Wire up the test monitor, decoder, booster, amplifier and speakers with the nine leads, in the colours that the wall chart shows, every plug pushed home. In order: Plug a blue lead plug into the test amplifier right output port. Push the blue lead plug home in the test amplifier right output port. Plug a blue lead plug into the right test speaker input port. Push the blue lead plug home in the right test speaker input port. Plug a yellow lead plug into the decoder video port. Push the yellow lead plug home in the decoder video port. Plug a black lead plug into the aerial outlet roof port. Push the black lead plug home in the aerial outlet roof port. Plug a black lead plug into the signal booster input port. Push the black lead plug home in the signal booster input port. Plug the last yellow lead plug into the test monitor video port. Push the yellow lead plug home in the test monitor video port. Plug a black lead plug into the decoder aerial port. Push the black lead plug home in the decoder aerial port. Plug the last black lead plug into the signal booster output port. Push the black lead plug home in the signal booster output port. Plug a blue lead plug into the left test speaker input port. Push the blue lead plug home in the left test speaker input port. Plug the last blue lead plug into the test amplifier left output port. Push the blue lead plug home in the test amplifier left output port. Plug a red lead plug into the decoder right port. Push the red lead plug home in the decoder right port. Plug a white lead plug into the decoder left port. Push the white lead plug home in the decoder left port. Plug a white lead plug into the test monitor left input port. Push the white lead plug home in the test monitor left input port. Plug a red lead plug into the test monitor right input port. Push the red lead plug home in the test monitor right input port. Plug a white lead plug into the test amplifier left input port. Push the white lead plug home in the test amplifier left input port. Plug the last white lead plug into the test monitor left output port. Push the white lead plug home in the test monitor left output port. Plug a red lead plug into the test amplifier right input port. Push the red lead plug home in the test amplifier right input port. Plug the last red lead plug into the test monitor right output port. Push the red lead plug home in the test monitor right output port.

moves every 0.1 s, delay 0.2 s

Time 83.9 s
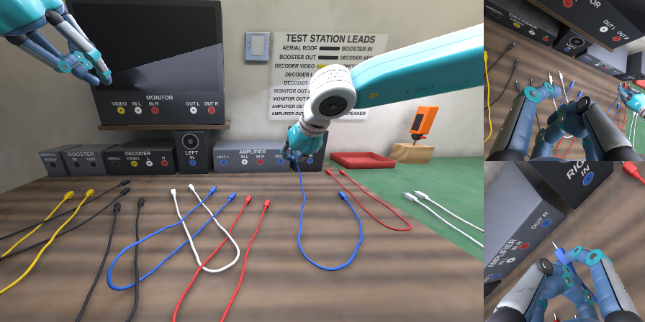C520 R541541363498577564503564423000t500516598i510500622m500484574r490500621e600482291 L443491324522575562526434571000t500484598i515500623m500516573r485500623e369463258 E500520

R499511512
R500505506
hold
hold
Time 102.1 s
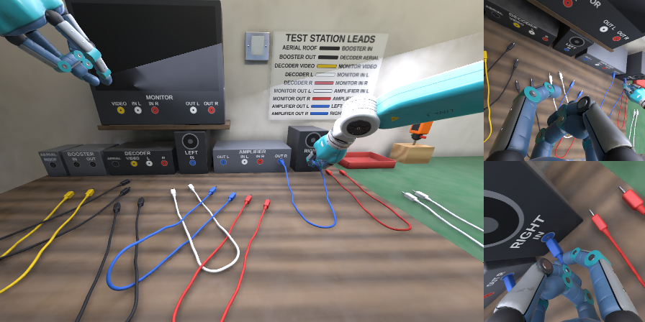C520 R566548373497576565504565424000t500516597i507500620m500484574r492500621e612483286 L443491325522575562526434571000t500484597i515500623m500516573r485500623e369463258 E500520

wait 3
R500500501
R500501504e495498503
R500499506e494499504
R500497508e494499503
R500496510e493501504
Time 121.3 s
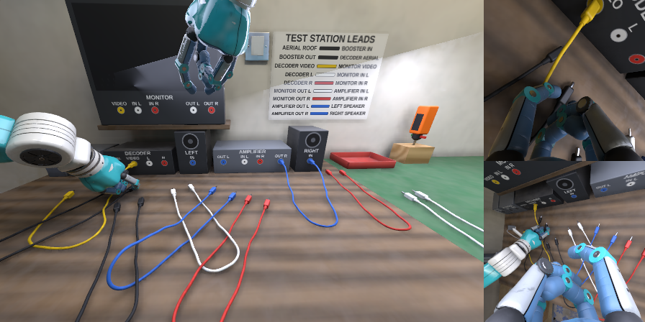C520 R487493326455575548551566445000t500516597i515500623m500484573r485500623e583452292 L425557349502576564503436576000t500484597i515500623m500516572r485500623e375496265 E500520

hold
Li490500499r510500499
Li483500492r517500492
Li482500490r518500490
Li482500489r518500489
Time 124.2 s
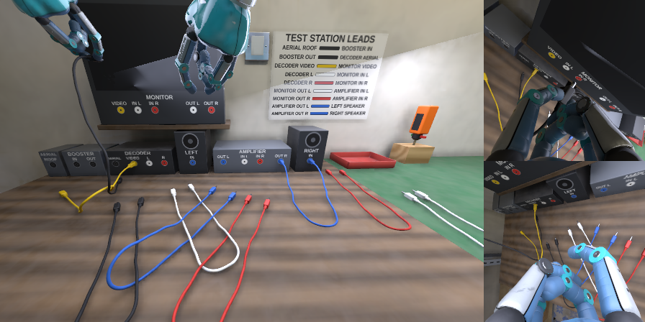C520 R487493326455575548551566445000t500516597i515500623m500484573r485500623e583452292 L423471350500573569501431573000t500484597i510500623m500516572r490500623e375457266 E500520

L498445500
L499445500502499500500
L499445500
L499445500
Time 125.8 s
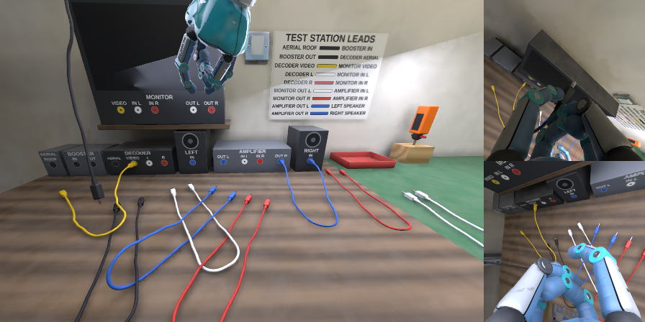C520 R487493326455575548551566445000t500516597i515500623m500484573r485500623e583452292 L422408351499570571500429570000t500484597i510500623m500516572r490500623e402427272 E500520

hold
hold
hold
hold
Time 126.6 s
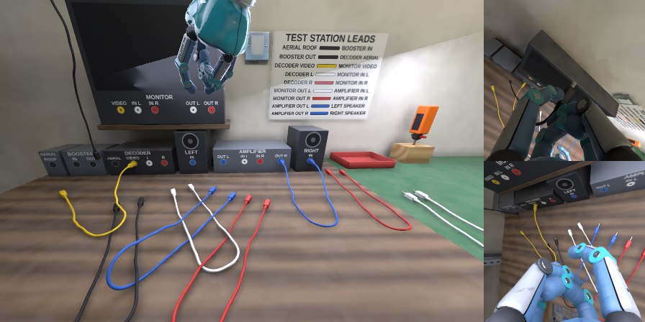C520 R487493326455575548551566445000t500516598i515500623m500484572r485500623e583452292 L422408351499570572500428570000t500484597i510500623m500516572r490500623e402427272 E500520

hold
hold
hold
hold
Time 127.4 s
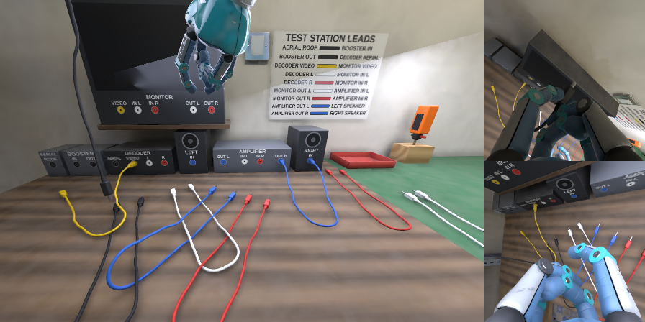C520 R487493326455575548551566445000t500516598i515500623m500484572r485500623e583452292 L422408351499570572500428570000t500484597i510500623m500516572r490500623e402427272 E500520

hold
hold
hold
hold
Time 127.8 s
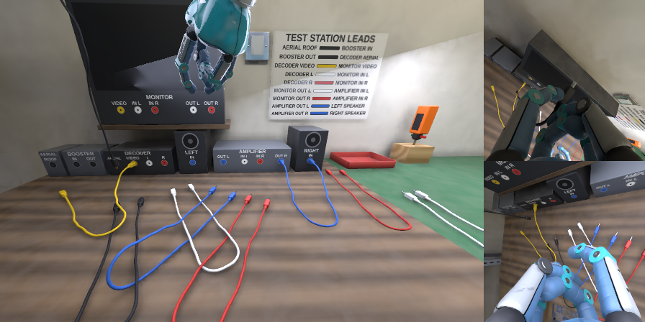C520 R487493326455575548551566445000t500516597i515500623m500484573r485500623e583452292 L422408351499570572500428570000t500484597i510500623m500516572r490500623e402427272 E500520

hold
hold
hold
hold
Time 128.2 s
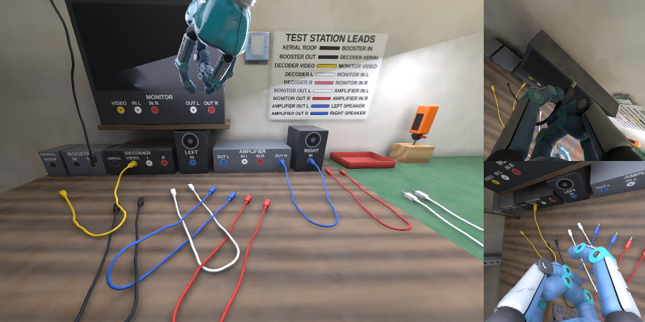C520 R487493326455575548551566445000t500516597i515500623m500484573r485500623e583452292 L422408351499570572500428570000t500484597i510500623m500516572r490500623e402427272 E500520

hold
hold
hold
hold
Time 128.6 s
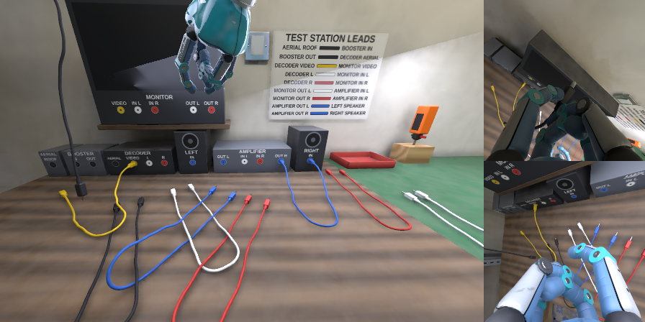C520 R487493326455575548551566445000t500516598i515500623m500484572r485500623e583452292 L422408351499570572500428570000t500484597i510500623m500516572r490500623e402427272 E500520

hold
hold
hold
hold
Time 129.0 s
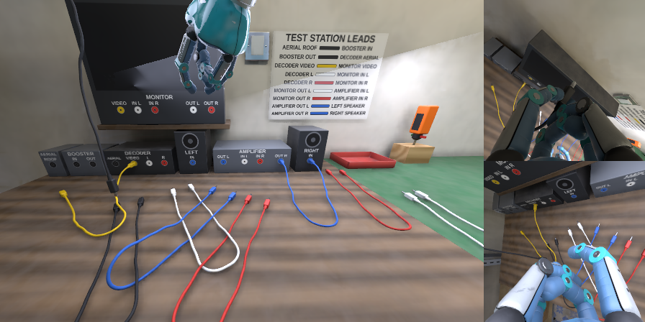C520 R487493326455575548551566445000t500516597i515500623m500484573r485500623e583452292 L422408351499570572500428570000t500484597i510500623m500516572r490500623e402427272 E500520

hold
hold
hold
hold
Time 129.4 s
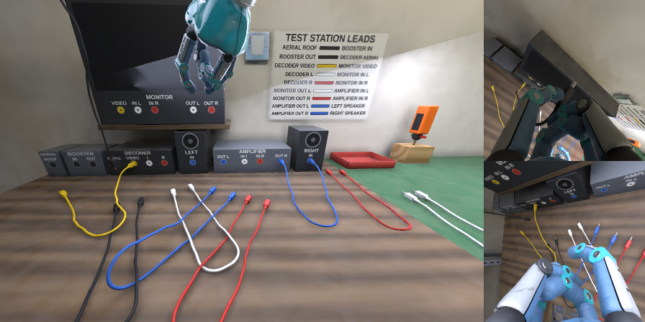C520 R487493326455575548551566445000t500516598i515500623m500484572r485500623e583452292 L422408351499570572500428570000t500484597i510500623m500516572r490500623e402427272 E500520

hold
hold
hold
hold
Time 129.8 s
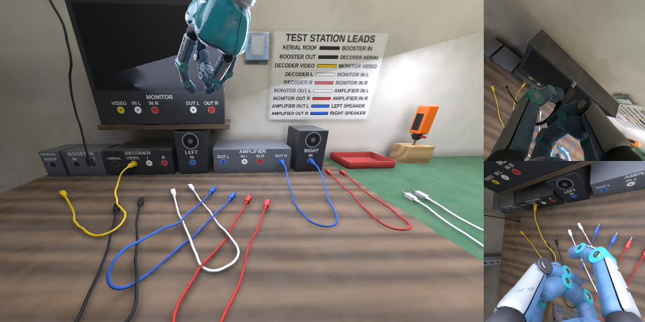C520 R487493326455575548551566445000t500516597i515500623m500484573r485500623e583452292 L422408351499570572500428570000t500484597i510500623m500516572r490500623e402427272 E500520

hold
hold
hold
hold
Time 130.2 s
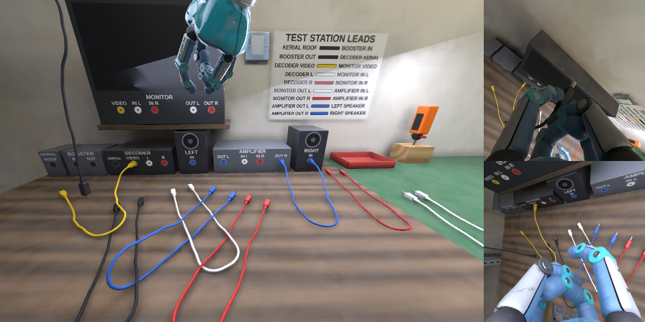C520 R487493326455575548551566445000t500516597i515500623m500484573r485500623e583452292 L422408351499570572500428570000t500484597i510500623m500516572r490500623e402427272 E500520

hold
hold
hold
hold
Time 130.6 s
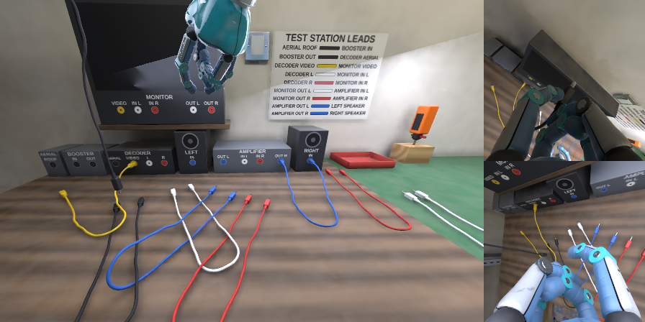C520 R487493326455575548551566445000t500516598i515500623m500484572r485500623e583452292 L422408351499570572500428570000t500484597i510500623m500516572r490500623e402427272 E500520

hold
hold
hold
hold
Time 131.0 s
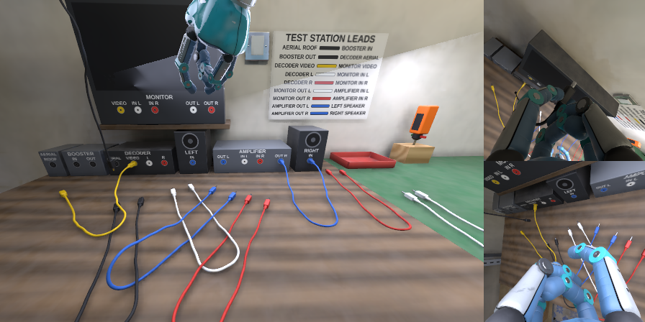C520 R487493326455575548551566445000t500516597i515500623m500484573r485500623e583452292 L422408351499570572500428570000t500484597i510500623m500516572r490500623e402427272 E500520

hold
hold
hold
hold
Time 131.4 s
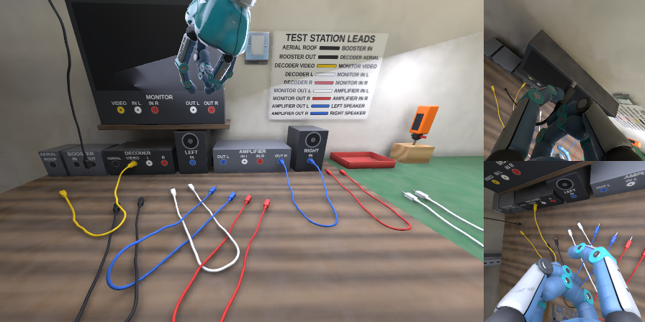C520 R487493326455575548551566445000t500516598i515500623m500484572r485500623e583452292 L422408351499570572500428570000t500484597i510500623m500516572r490500623e402427272 E500520

hold
hold
hold
hold
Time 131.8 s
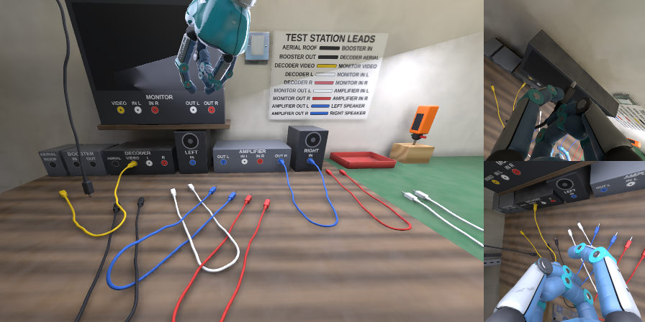C520 R487493326455575548551566445000t500516597i515500623m500484572r485500623e583452292 L422408351499570572500428570000t500484597i510500623m500516572r490500623e402427272 E500520

hold
hold
hold
hold
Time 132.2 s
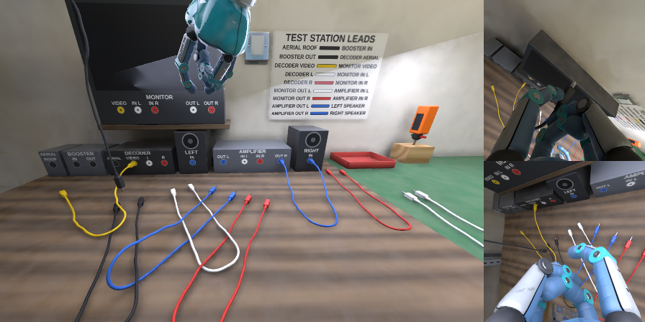C520 R487493326455575548551566445000t500516597i515500623m500484572r485500623e583452292 L422408351499570572500428570000t500484597i510500623m500516572r490500623e402427272 E500520

hold
hold
hold
hold
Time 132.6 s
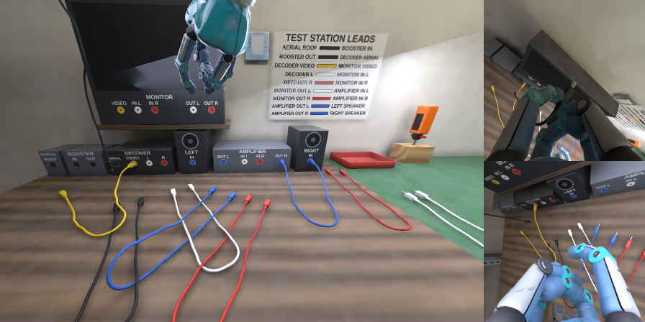C520 R487493326455575548551566445000t500516598i515500623m500484572r485500623e583452292 L422408351499570572500428570000t500484597i510500623m500516572r490500623e402427272 E500520

hold
hold
hold
hold
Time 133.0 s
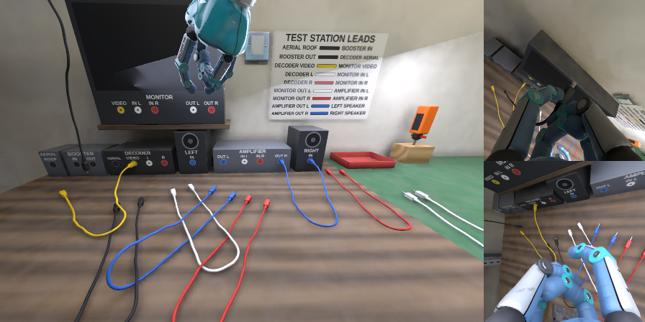C520 R487493326455575548551566445000t500516597i515500623m500484572r485500623e583452292 L422408351499570572500428570000t500484597i510500623m500516572r490500623e402427272 E500520

hold
hold
hold
hold
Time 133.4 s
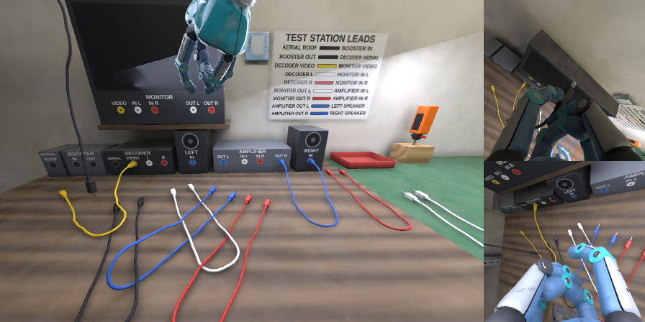C520 R487493326455575548551566445000t500516597i515500623m500484572r485500623e583452292 L422408351499570572500428570000t500484597i510500623m500516572r490500623e402427272 E500520

hold
hold
hold
hold
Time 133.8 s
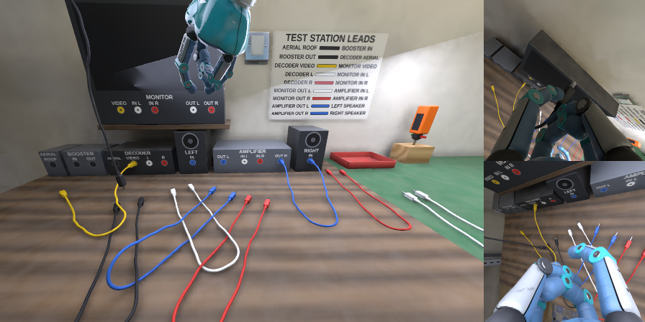C520 R487493326455575548551566445000t500516597i515500623m500484572r485500623e583452292 L422408351499570572500428570000t500484597i510500623m500516572r490500623e402427272 E500520

hold
hold
hold
hold
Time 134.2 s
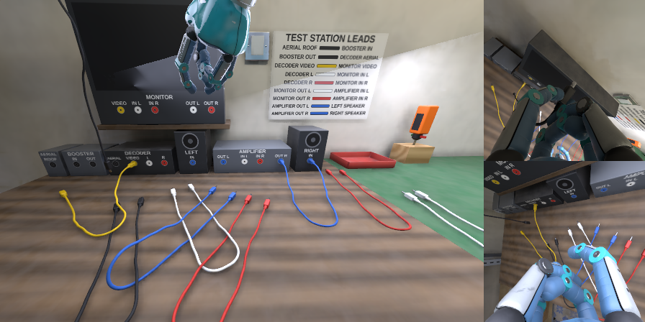C520 R487493326455575548551566445000t500516597i515500623m500484572r485500623e583452292 L422408351499570572500428570000t500484597i510500623m500516572r490500623e402427272 E500520

hold
hold
hold
hold
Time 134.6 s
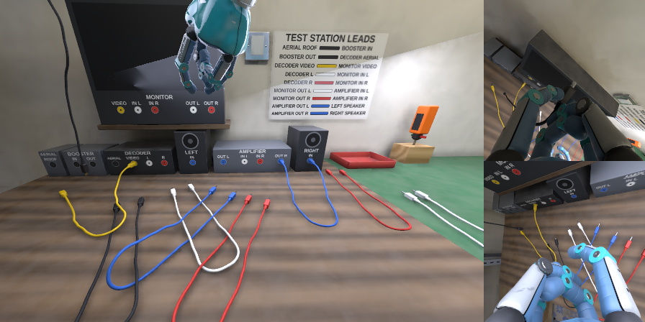C520 R487493326455575548551566445000t500516598i515500623m500484572r485500623e583452292 L422408351499570572500428570000t500484597i510500623m500516572r490500623e402427272 E500520

hold
hold
hold
hold
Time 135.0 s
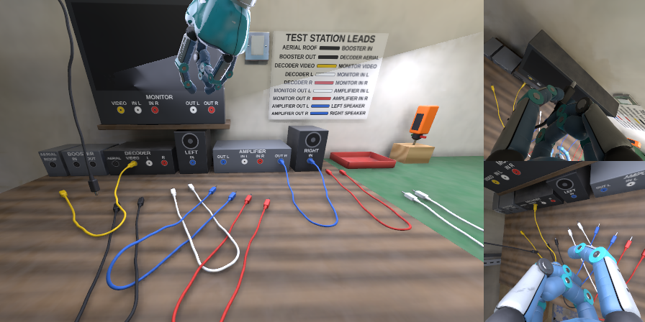C520 R487493326455575548551566445000t500516597i515500623m500484572r485500623e583452292 L422408351499570572500428570000t500484597i510500623m500516572r490500623e402427272 E500520

hold
hold
hold
hold
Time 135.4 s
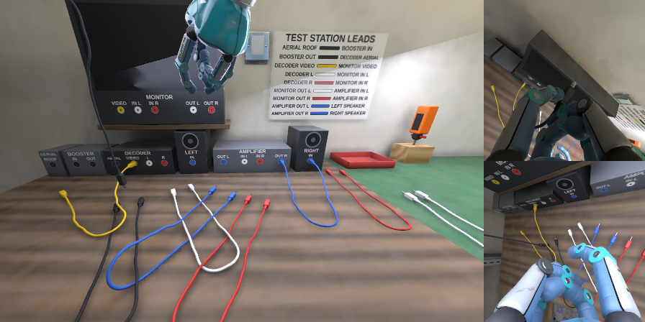C520 R487493326455575548551566445000t500516597i515500623m500484572r485500623e583452292 L422408351499570572500428570000t500484597i510500623m500516572r490500623e402427272 E500520

hold
hold
hold
hold
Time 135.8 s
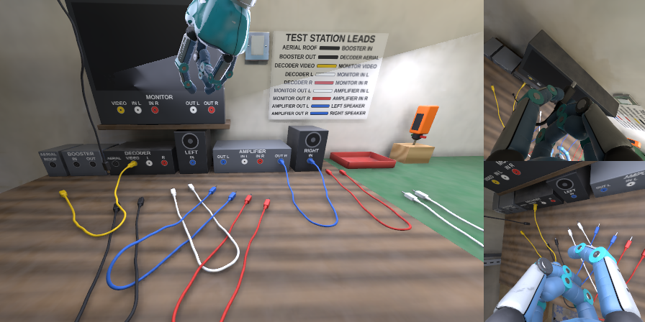C520 R487493326455575548551566445000t500516597i515500623m500484572r485500623e583452292 L422408351499570572500428570000t500484597i510500623m500516572r490500623e402427272 E500520

hold
hold
L484499501
L468499504
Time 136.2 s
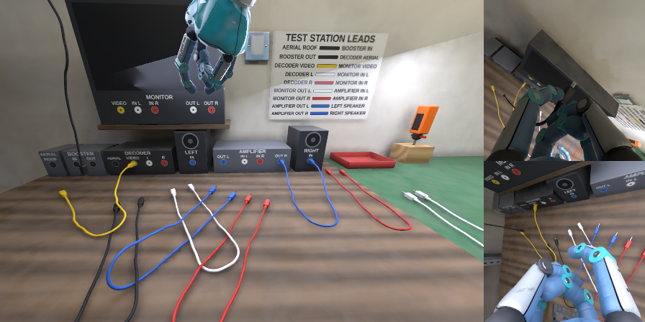C520 R487493326455575548551566445000t500516597i515500623m500484572r485500623e583452292 L422408351499570572500428570000t500484597i510500623m500516572r490500623e402427272 E500520

L460499505502500500500
L461499504503500501500
L463499504505500502500
L463499504506500502500
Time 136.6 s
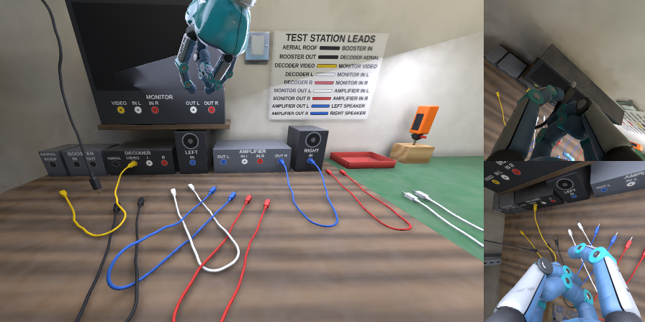C520 R487493326455575548551566445000t500516598i515500623m500484572r485500623e583452292 L407409353499568573500427568000t500484597i510500623m500516572r490500623e398428270 E500520

L462500504506499503500
L462500504506499503500
L463499504506498504500
L462499504505497504500
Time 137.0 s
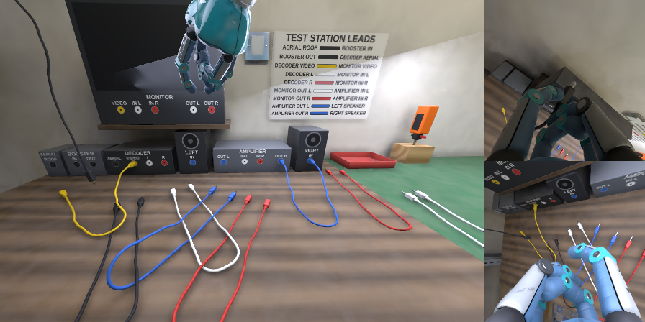C520 R487493326455575548551566445000t500516597i515500623m500484572r485500623e583452292 L391409356496562579502421562000t500484597i510500623m500516572r490500623e392431268 E500520

L463500504504496504500
L464502502503496503500
L467509497500498502500
L472517489497501502500
